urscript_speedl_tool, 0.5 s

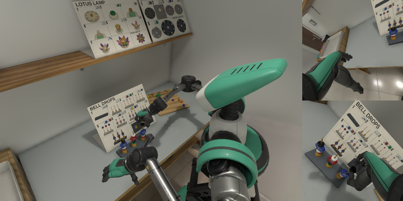R -50 746 820, -2 100 0, -85 -1 52, 9, tips 17 30 107, 18 63 108, 6 45 62, -10 42 56, -22 42 51. L -112 652 411, 1 100 -1, 95 -1 -31, 96, tips 15 12 123, 21 -106 124, 4 -106 125, -13 -107 122, -28 -104 102. Base. Camera 883, 0 56 83, 100 0 0

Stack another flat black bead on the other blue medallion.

speedl(in_tool([0.000, 0.000, 0.010, 0.00, 0.00, 0.00]), a=5) # right
rq_move(255) # right
set_thumb([0.000, 0.000, 0.000]) # right
set_index([0.000, 0.000, 0.000]) # right
set_middle([0.000, 0.000, 0.000]) # right
set_ring([0.000, 0.000, 0.000]) # right
set_little([0.000, 0.000, 0.000]) # right
speedl(in_tool([0.000, 0.000, 0.000, 0.00, 0.00, 0.00]), a=5) # left
rq_move(0) # left
set_thumb([0.000, 0.000, 0.000]) # left
set_index([0.000, 0.000, 0.000]) # left
set_middle([0.000, 0.000, 0.000]) # left
set_ring([0.000, 0.000, 0.000]) # left
set_little([0.000, 0.000, 0.000]) # left
set_base([0.000, 0.000, 0.000])
